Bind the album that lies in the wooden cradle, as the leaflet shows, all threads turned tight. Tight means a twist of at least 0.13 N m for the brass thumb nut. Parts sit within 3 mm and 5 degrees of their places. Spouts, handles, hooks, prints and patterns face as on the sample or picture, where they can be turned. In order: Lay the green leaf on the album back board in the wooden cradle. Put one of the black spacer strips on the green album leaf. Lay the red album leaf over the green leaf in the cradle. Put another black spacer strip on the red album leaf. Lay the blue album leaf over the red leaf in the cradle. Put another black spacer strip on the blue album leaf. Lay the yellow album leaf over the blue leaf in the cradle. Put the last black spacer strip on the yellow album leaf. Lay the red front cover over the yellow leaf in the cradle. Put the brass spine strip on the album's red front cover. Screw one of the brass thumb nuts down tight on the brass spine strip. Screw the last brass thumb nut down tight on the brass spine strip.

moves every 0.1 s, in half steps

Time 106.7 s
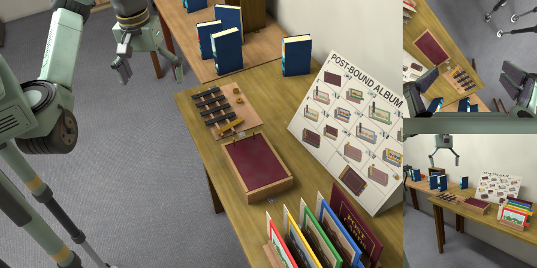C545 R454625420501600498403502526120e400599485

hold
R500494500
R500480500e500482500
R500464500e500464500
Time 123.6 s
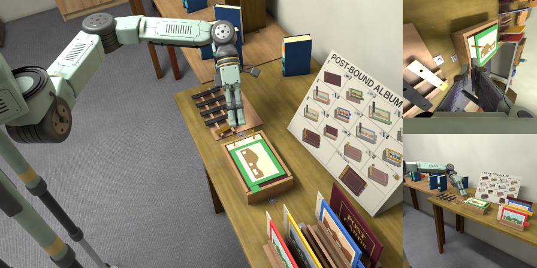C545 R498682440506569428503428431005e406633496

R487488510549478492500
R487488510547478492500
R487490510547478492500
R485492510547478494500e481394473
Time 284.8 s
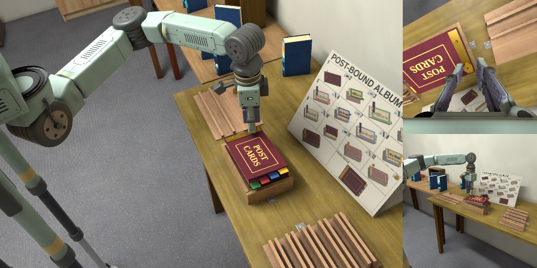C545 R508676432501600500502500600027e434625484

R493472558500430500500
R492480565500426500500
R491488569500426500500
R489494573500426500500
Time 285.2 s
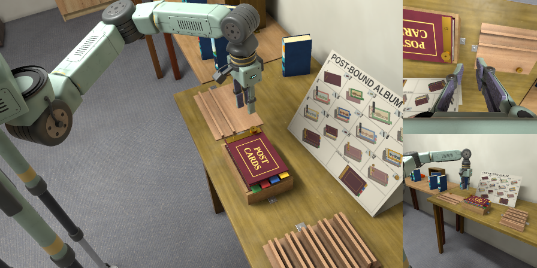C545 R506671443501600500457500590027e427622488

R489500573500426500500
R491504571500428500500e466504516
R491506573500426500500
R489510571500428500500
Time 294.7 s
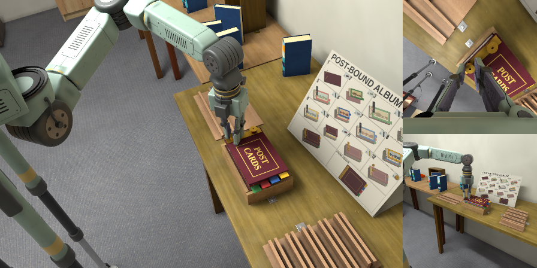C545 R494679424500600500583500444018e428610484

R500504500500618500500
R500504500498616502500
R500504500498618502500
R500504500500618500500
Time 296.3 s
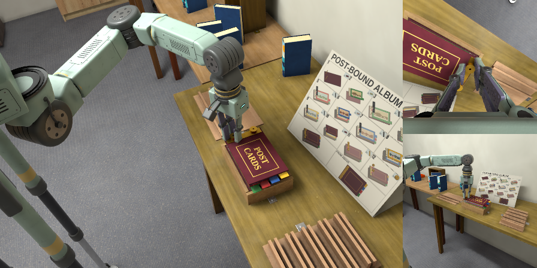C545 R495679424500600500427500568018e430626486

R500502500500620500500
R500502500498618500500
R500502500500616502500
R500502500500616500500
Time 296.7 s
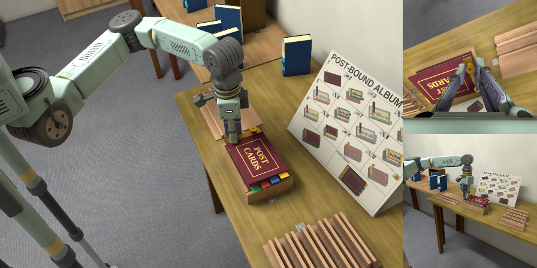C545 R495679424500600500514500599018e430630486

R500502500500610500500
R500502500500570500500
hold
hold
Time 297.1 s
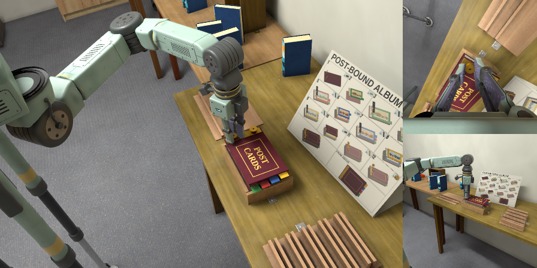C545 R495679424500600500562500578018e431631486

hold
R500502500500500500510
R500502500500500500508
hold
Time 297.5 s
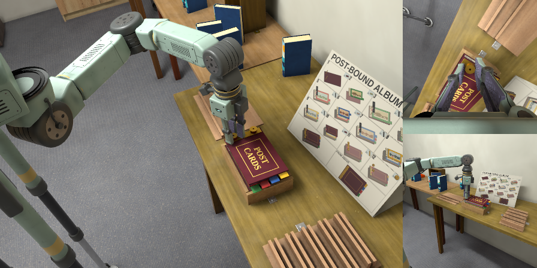C545 R495679424500600500563500578026e431631486

hold
R500500498500474500500
R500500500500428500500
R502500500500396500500e502496498
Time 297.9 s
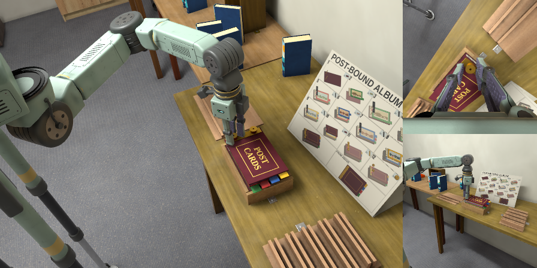C545 R495679424500600500542500591026e431630486

R502500500500388500500
R500502500500386500500
R498502502500384500500
R500500500500382500500
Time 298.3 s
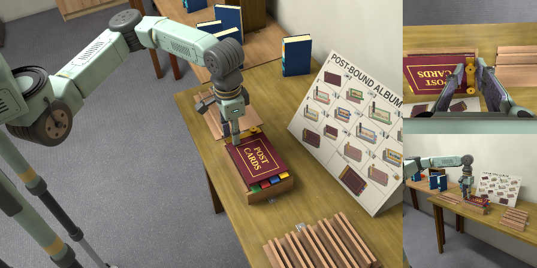C545 R495679424500600500471500596026e430628486

R500498500500384500500
R500498500500386500500
R500500500500384500500e498490500
R500500500502382500500
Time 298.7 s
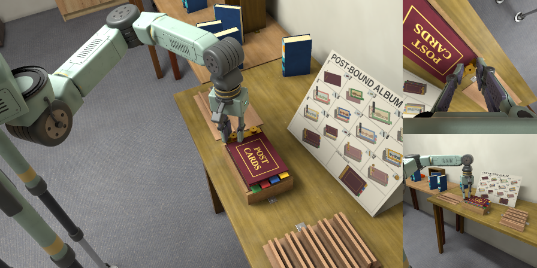C545 R495679424500600500405500532026e430625486

R500500500500382500500
R500500500500384500500
R500500502500386500500
R500500502500384500500e498484498
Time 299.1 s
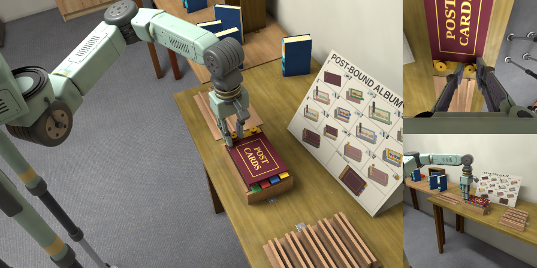C545 R495679424500600500414500449026e429621486

R500500502500384500500
R500500500500382500500
R500500500502382500500
R498500500502382500500e498482498
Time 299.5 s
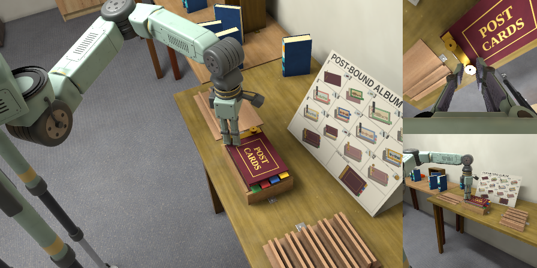C545 R495679424500600500471500404026e429617486

R500500500500384500500
R500500500500384500500
R500500500500382500500
R500500498500382500500
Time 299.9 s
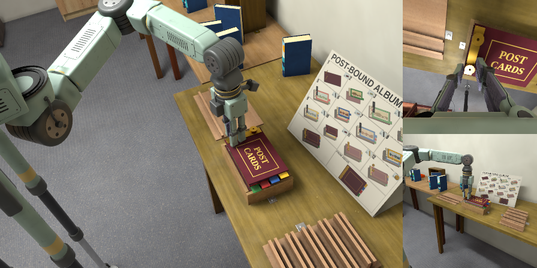C545 R495679424500600500562500422026e428613485

R500500500500384500500
R500498500500382500500
R500500500502386500500e497476494
R500500500502386500500
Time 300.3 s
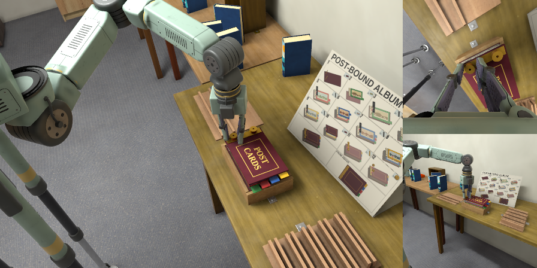C545 R495679424500600500600500494026e427607483

R500500500500382500500
R500498500500410500500
R500500500500456500500
R500500500
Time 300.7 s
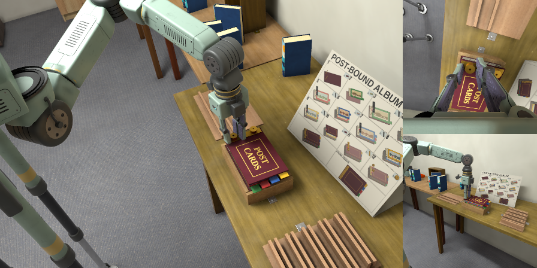C545 R495679424500600500584500554026e427602481

hold
hold
R500500500500500500474
hold
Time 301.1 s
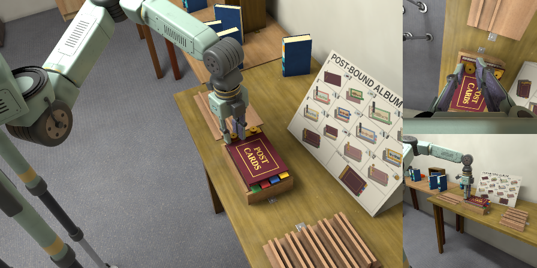C545 R495679424500600500584500554023e427602481

hold
hold
hold
hold
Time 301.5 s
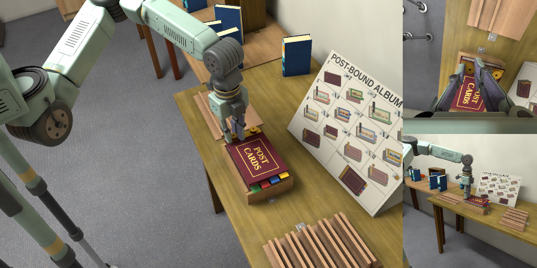C545 R495679424500600500584500554019e427602481

R500500500500526500500
R500500500500572500500
R500500500500604500500
R500500500498612500500
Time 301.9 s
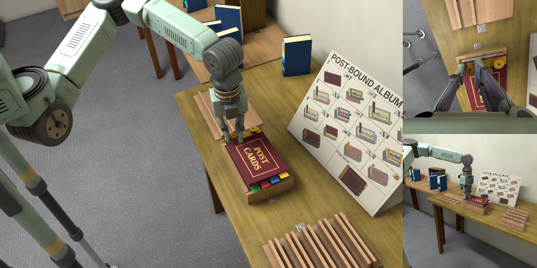C545 R495679424500600500600500503019e427605483

R500500500498614500500e502538512
R500500500498618500500
R500500500500618500500
R500500500500616500500
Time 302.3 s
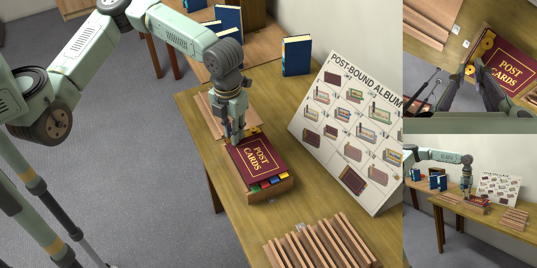C545 R495679424500600500568500427019e428612485

R500500500500616500500
R500500500500616500500
R500500500500614500500
R500500498500616500500
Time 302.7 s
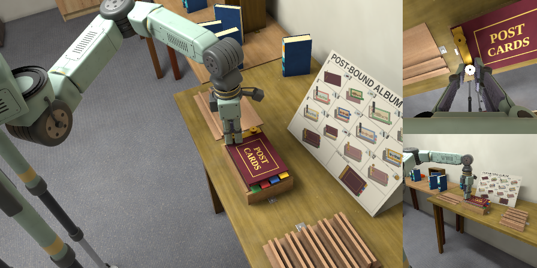C545 R495679424500600500490500401019e428616486

R500500498498616502500e506528503
R500500500500616502500
R500500500500618500500
R500500500498618500500
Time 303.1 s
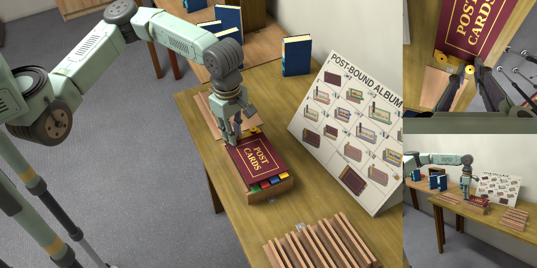C545 R495679424500600500425500434019e429621486

R500500500498616502500
R500500500500616502500
R500500500500614500500
R500500500500616500500e504524500
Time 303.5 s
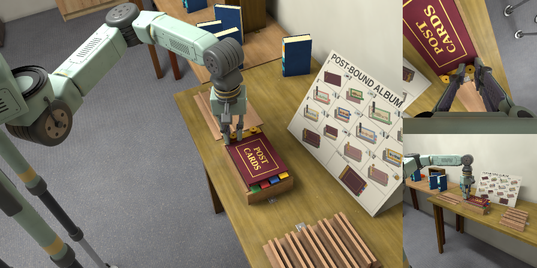C545 R495679424500600500403500523019e430624486

R500500500500618500500
R500500498498616500500
R500500498498616500500
R500500498500616500500
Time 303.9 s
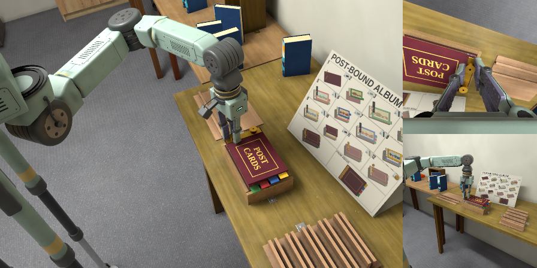C545 R495679424500600500454500589018e430628486

R500500498500618500500
R500500500500616500500
R500500500500616500500
R500500500500614502500e502518500
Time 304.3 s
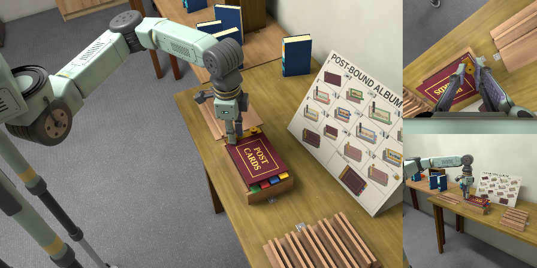C545 R495679424500600500526500597018e430630486

R500500500500592502500
R500500500498546500500
hold
hold
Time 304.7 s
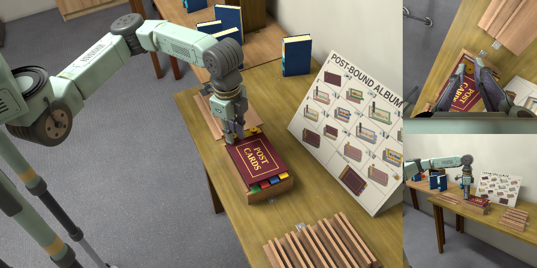C545 R495679424500600500563500578018e431632486

hold
R500500500500500500510
R500500500500500500508
hold
hold
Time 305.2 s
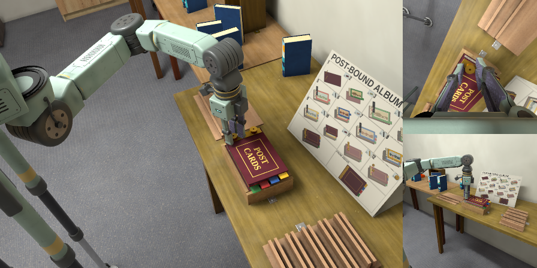C545 R495679424500600500563500578027e431632486

hold
hold
R500500500500474502500
R500500500500428500500
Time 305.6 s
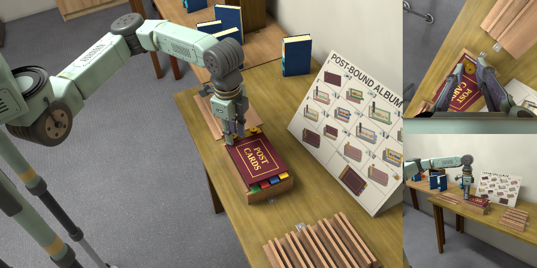C545 R495679424500600500557500582027e431632486

R500500500500398500500
R500500500500384500500
R500500500500382500500
R500500500502384500500
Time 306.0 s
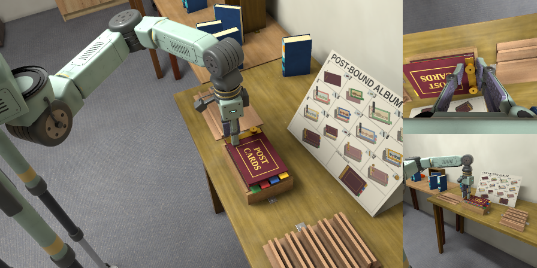C545 R495679424500600500471500596027e430629486

R500500500500382500500
R502500500500384500500e500496500
R500500500500382500500
R500500500500386500500
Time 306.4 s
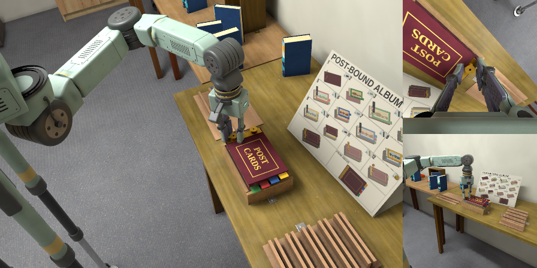C545 R495679424500600500409500541027e430627486

R500500500500386500500
R500500502500384500500
R500500502500384500500
R500500500500384500500
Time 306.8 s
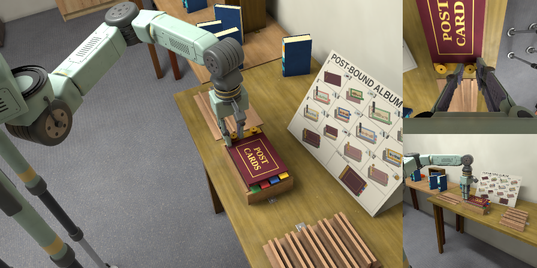C545 R495679424500600500409500459027e429623486

R500500500500382500500
R500500500502384500500
R500500500502386500500
R500498500500384500500
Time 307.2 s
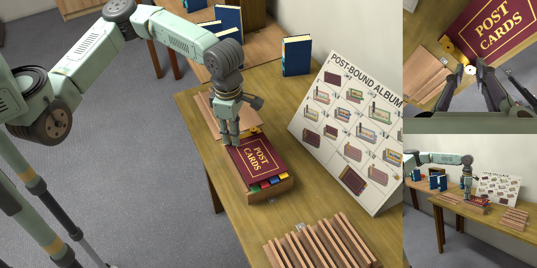C545 R495679424500600500461500408027e429619486

R500500500500384500500
R500500500500384500500e496488500
R500500500500382500500
R500500500500386500500
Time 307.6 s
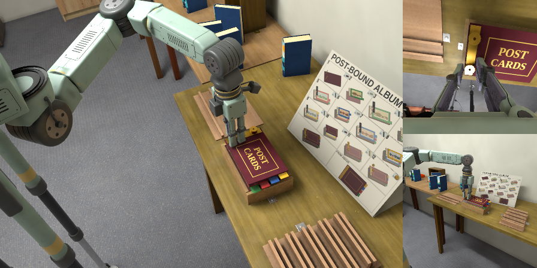C545 R495679424499600500554500416027e428615485

R500500500502384500500
R500500500502384500500
R500500500500384500500
R498498500500384500500
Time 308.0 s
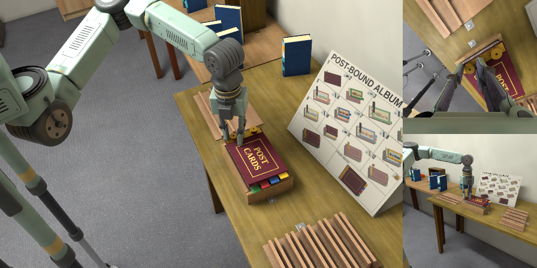C545 R495679424499600500599501484027e428609484

R500500500500384500500
R500500500500384500500e495470491
R500500500500410500500
R500498500500452500500
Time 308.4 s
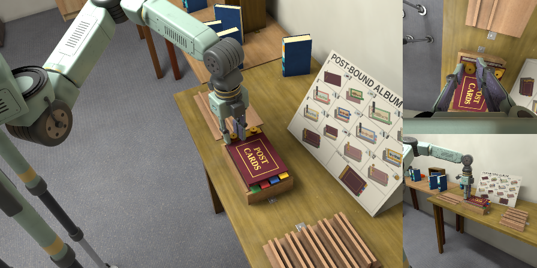C545 R495679424500600500587501550027e427603482

R500500500
hold
hold
R500500500500500500473
hold
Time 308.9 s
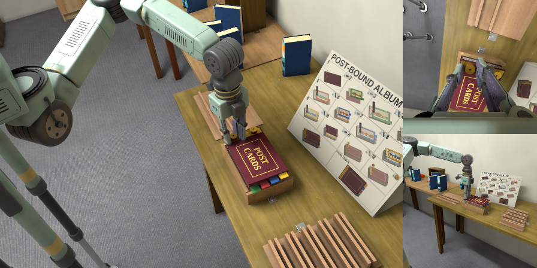C545 R495679424499600500584501555027e427602482

hold
hold
hold
hold
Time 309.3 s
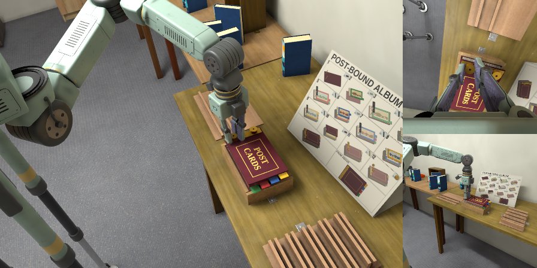C545 R495679424499600500584501555019e427602482

hold
hold
R500500500500526500500
R500500500500572500500
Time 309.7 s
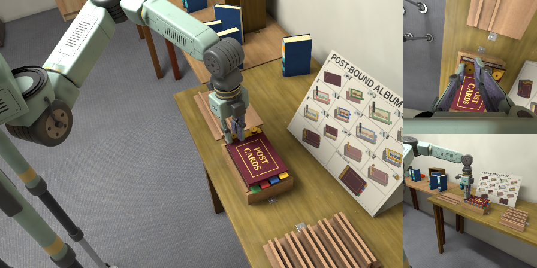C545 R495679424499600500587501549018e427603482

R500500500500604500500e502534512
R500500500500612500500
R500500500500616500500
R500500500498616500500
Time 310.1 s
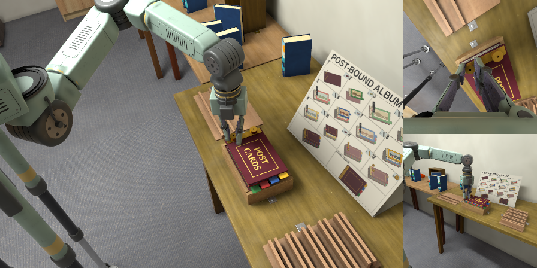C545 R495679424499600500596501472018e428609484

R500500500498618500500
R500500500498618500500
R500500500500614500500
R500500500500614500500e503528504
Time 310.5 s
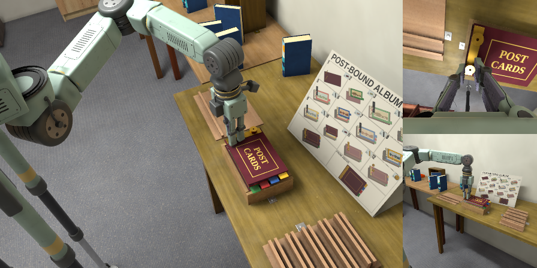C545 R495679424500600500541500409018e428614485

R500500500498616500500
R500500500500616500500
R500500500500616500500
R500500500500616500500
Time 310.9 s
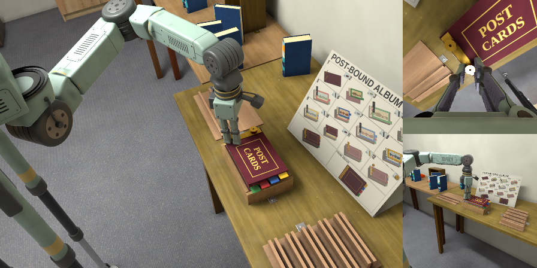C545 R495680424500600500459500409018e429620486

R500500500500616502500
R500500498500618502500
R500500500500616500500
R500500500498614500500e502524502
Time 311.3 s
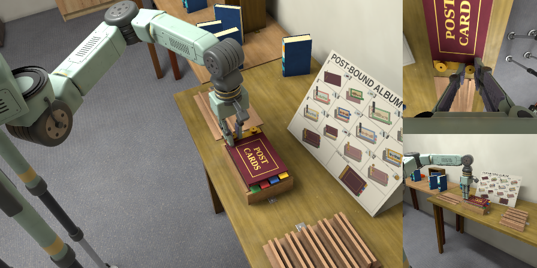C545 R495680424500600500404500471018e429623486

R500498500498618500500
R500498498500616500500
R500498498500616500500
R500500498500618500500
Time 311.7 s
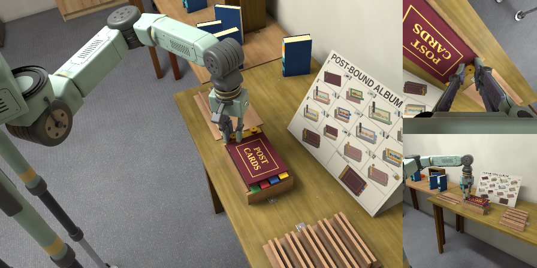C545 R495679424500600500415500552018e430627486

R498500500500618500500
R500500500500616500500
R500498500500616500500e504520499
R500498500500618502500
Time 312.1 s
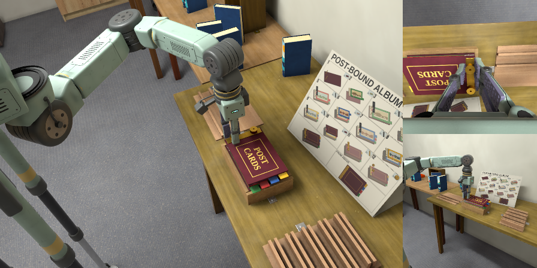C545 R495680424500600500483500598018e430630486

R500500500500620500500
R500500500500618500500
R500500500500594500500
R500498500500546500500
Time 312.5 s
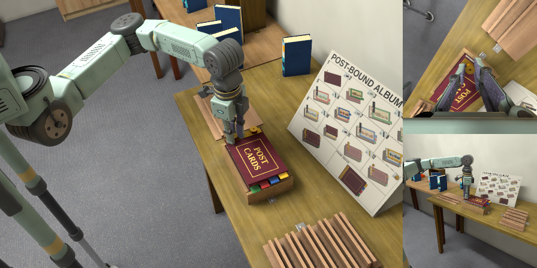C545 R495680424500600500558500581018e431632486

hold
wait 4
R500498498
hold
hold
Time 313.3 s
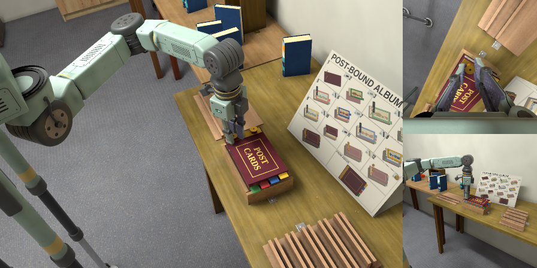C545 R495680424500600500563500578018e431631486

R500498500498500500510
R502498500498500500509
R502498500500500500500
hold
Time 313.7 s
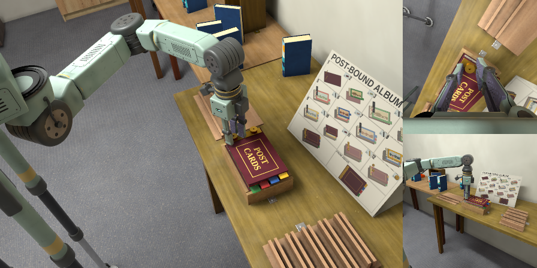C545 R495679424500600500563500578027e431631486

R498500500500476500500
R498500500500430500500
R500500500500396500500
R502500500500386500500
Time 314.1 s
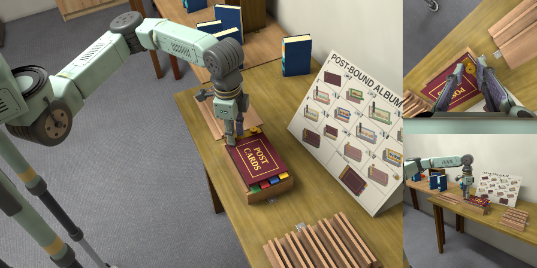C545 R495679424500600500534500594027e430630486

R500500500500384500500e500492498
R500500500502384500500
R500500500500386500500
R500500500500384500500
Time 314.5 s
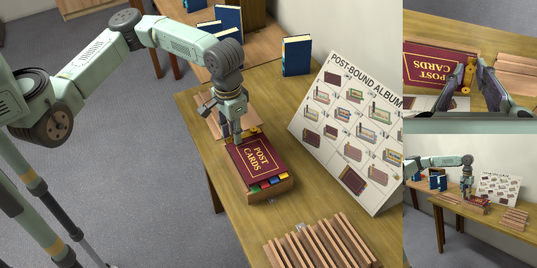C545 R495679424500600500443500582027e430628486

R500500500500384500500e500492500
R502500500500384500500
R500500500500386500500
R500500502500384500500
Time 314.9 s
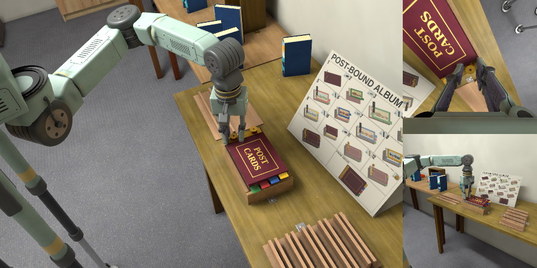C545 R495679424500600500401500512027e430625486

R500498502500382500500
R500500500500384500500
R500500500502384500500
R500500500502382500500e498488500
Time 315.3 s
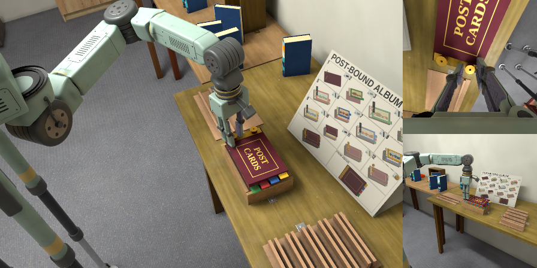C545 R495679424500600500426500433027e429621486

R500500500500384500500
R500500500500384500500
R500500500500384500500
R498500500500384500500
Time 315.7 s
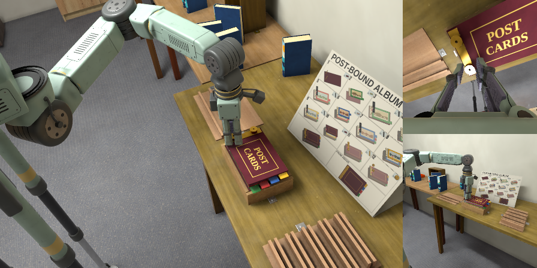C545 R495679424500600500502500400027e429618486

R498500502500382500500
R500500500500382500500
R500498500500386500500
R500500500502384500500
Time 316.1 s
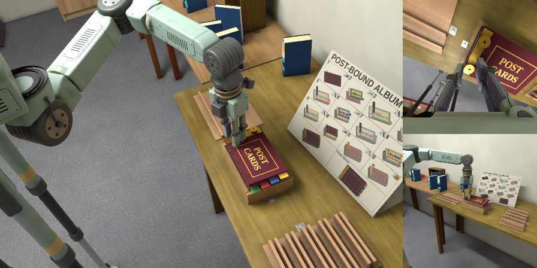C545 R495679424500600500577500436027e428612485

R500500500502384500500e499476494
R500500500500386500500
R500500500500382500500
R500500500500384500500
